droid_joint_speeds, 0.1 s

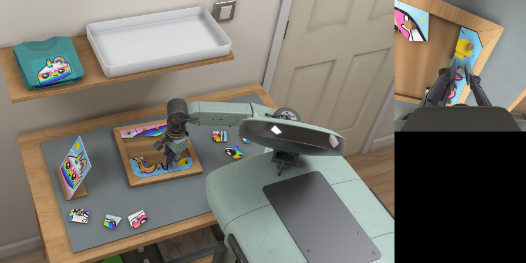R joints 51 98 -80 122 -77 94 -31, 616 79 48, 0 0 -100, -97 -24 0, 19. Torso joints 583. Base. Camera -505 615 1463, 62 -34 -71, -40 -91 9

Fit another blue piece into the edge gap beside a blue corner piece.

[0.00, 0.13, 0.19, -0.08, 0.20, 0.11, -0.02, 0.84, -0.001, 0.000, 0.000, 0.00]
